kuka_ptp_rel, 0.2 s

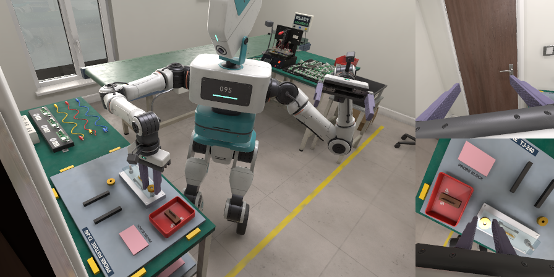R joints 88 33 -79 86 -93 99 65, 518 -170 72, 0 0 -100, -22 -98 0, 37. L joints 19 54 60 144 -96 90 22, 371 363 405, 98 -20 -7, -19 -98 2, 128. Torso joints 268. Base. Camera 1069 112 716, -80 -15 -58, -23 97 7

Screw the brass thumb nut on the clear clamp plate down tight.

R: PTP_REL {A1 0.12, A2 0.00, A3 -0.18, A4 0.00, A5 0.09, A6 -0.08, A7 -24.23}
